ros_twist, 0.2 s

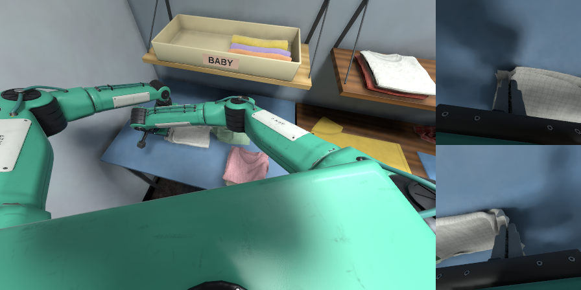R 586 177 60, 27 -14 -95, 37 93 -4, 2. L 676 141 51, 0 0 -100, -26 -97 0, 2. Base. Camera 122 -12 685, 49 -9 -87, -18 -98 0

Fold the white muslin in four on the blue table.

right_twist: {linear: {x: -0.001, y: 0.002, z: 0.002}, angular: {x: 0.00, y: 0.00, z: 0.00}}
right_gripper: {position: 0.003}
left_twist: {linear: {x: 0.000, y: 0.002, z: 0.000}, angular: {x: 0.00, y: 0.00, z: 0.00}}
left_gripper: {position: 0.003}
cmd_vel: {linear: {x: 0.000, y: 0.000}, angular: {z: 0.00}}
